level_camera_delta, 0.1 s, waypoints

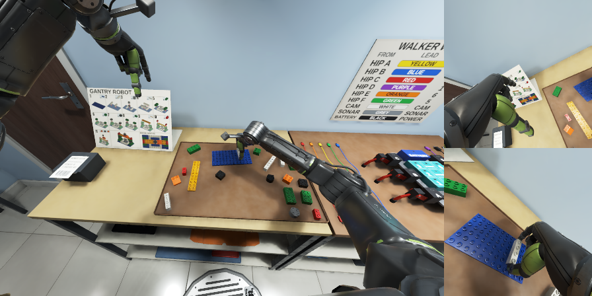R 84 506 512, -3 100 0, -9 0 100, 39, tips 14 9 124, 14 81 125, 6 45 63, -10 43 56, -22 42 50. L -232 164 448, 0 100 0, 12 0 -99, 72, tips 15 12 123, 15 -105 124, 6 -44 74, -10 -40 66, -21 -39 60. Base. Camera 548, 0 69 73, 100 0 0

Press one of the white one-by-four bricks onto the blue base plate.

R500506499501501500485t502533493i504468492m500500500r500500500l501500500 L500500500500500500501t500500500i500500500m500500500r500500500l500500500 B500500500
